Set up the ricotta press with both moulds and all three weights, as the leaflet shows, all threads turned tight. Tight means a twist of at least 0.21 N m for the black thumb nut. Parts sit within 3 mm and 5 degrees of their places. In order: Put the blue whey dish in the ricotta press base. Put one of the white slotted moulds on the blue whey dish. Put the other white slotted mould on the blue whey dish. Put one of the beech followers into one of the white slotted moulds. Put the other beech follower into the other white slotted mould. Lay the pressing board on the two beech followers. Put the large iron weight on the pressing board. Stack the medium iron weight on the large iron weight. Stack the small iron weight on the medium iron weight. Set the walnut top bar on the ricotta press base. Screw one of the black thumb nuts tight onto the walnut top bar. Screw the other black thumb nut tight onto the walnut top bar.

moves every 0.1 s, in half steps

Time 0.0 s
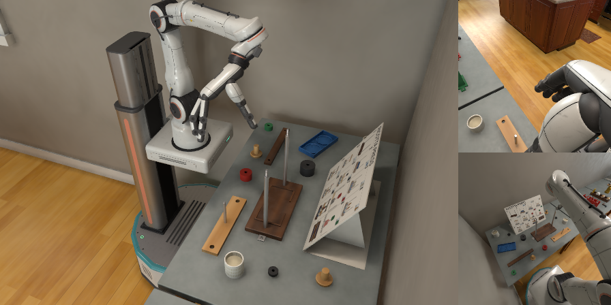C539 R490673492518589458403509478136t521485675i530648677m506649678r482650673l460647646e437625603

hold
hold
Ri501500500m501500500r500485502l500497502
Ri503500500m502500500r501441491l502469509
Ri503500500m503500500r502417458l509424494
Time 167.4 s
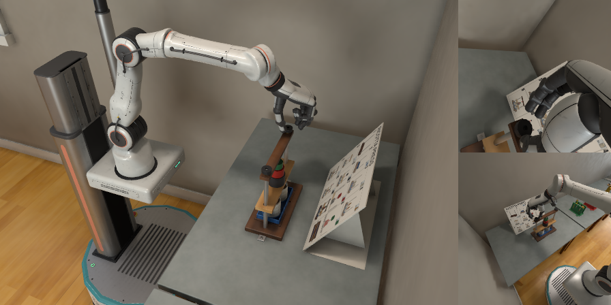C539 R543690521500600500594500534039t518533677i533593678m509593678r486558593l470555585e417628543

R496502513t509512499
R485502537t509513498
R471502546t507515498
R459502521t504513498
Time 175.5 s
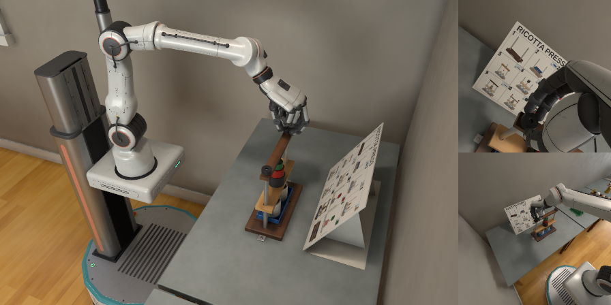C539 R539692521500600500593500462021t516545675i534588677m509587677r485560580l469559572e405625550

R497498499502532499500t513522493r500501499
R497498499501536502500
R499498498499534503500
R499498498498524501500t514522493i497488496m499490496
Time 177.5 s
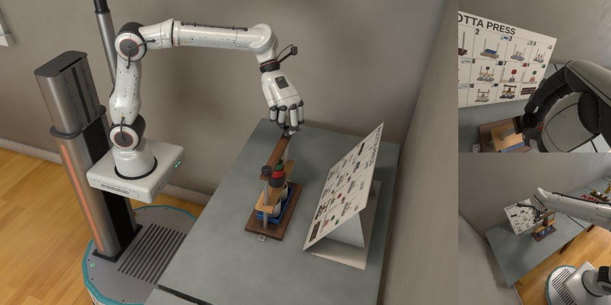C539 R538692521501600501540500408021t518545676i533589678m508585676r486561579l469559572e416627551

R501498502501524502500
hold
hold
R499500498500516500500
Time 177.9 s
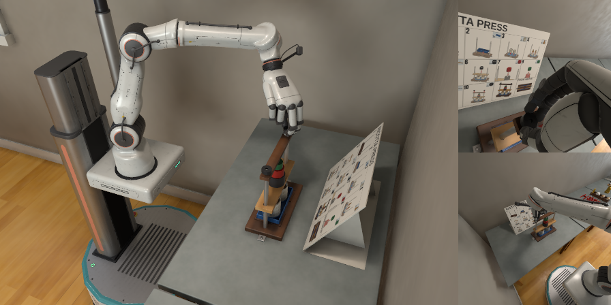C539 R539692521501600501532501405021t523545676i533589678m508587677r486561579l469559572e419628552

R499500498500532500500t509523492m500492497
R497500499500538500500
R497500499501536502500
R497500499501522502500
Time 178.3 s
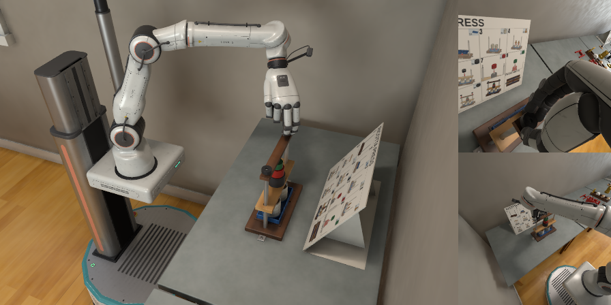C539 R539692521501600501508501400021t521545676i533589678m508586677r486561579l469559572e426630552

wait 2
Rt509518495i498490497m500494498
R499500498500502500500t503506498i499497499m500498499
Rt500499500i500501500m500501500
Rt501499500m500501500
Rt502499500i500502500m500502500
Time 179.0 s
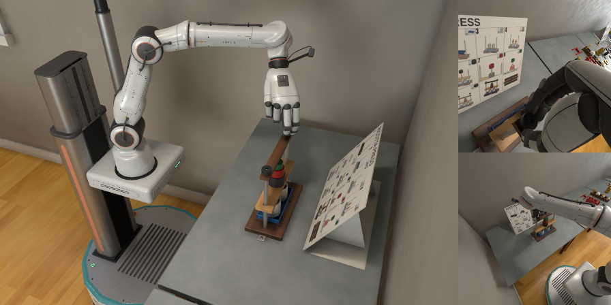C539 R539692521501600500506500400025t519542676i533590678m509587677r486561579l469559572e428631552

Rt502498500i500503500m500503500
Rm500503500
Ri500501500
Rt500499500m500502500r500499502l500499502
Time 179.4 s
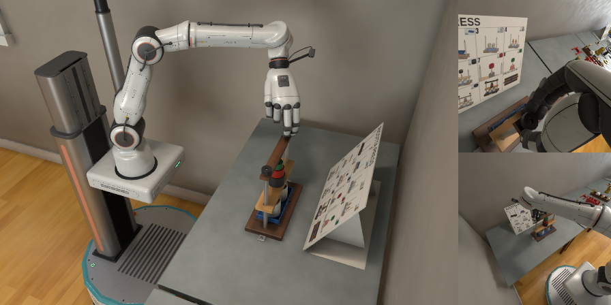C539 R539693521501600501506501400030t521541676i533593678m509591677r486561579l469559572e428631552

hold
Rm500502500r500497508l501497507
Rm500502501r500498505l501498504
Ri500501500r500496506l501498508
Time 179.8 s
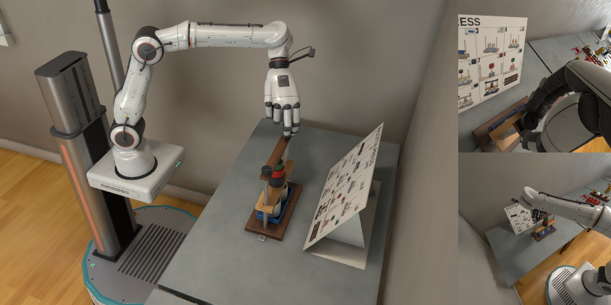C539 R539693521501600501506501400031t521540676i533593678m509593677r486558586l469556578e428631552

R497494499t501496501i500504501m500504501r500497505
R497478499t501493500i500507500m500506500l501499505
R496460500r500500503
R487442500t500497500r500501502l501500502
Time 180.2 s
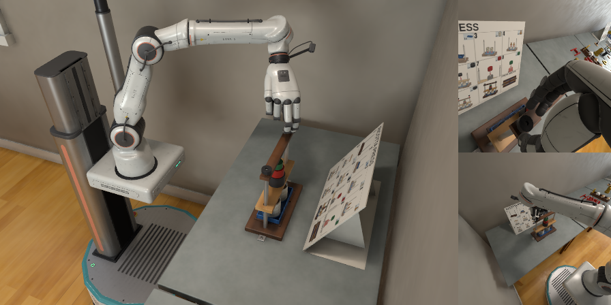C539 R539687521501600501506501400044t522534676i533599678m509599678r486555591l470555584e428631552

R475432504t500498500i500502500m500502500
R449430510t500493500i500507500m500507500r500501502
R427440514t500488500i500512500m500512500
R419448516m500511500r500501501
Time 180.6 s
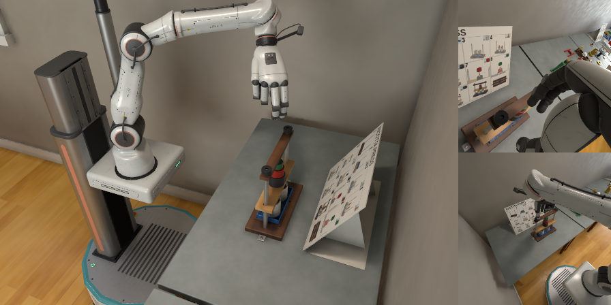C539 R527673524502600501506500400062t521525676i533609678m509609678r486556593l470555585e419628553

R427458514m500506500
R446470509
R467482505
R486494503
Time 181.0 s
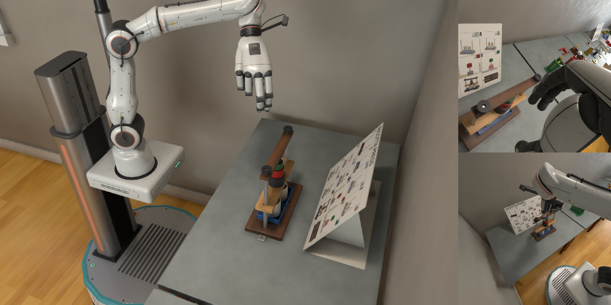C539 R517667526502600501506500400069t521521676i533612678m509612678r486557594l470555585e408625553

R496498500
hold
hold
hold
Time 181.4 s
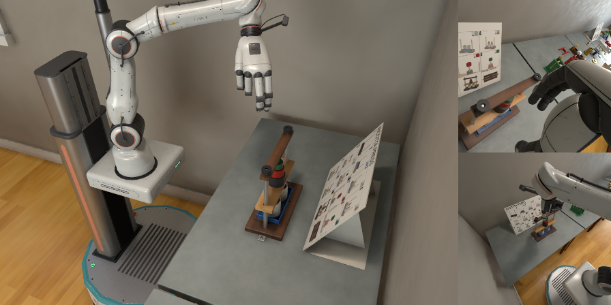C539 R517667526501600501506501400069t521521676i533612678m509612678r486557594l470555585e408625553

hold
hold
hold
hold
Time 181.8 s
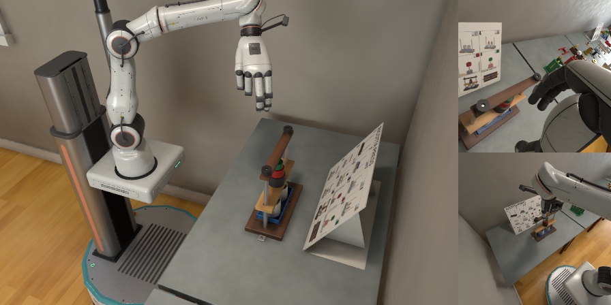C539 R517667526501600501506501400069t521521676i533612678m509612678r486557594l470555585e408625553

hold
hold
hold
hold
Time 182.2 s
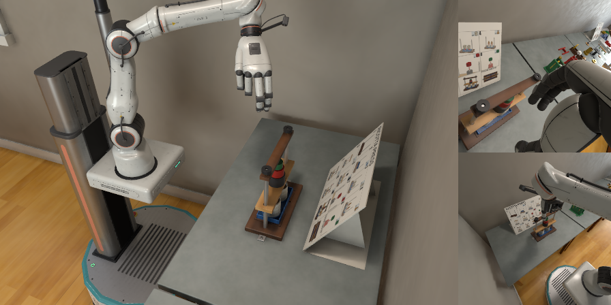C539 R517667526501600501506501400069t521521676i533612678m509612678r486557594l470555585e408625553

done
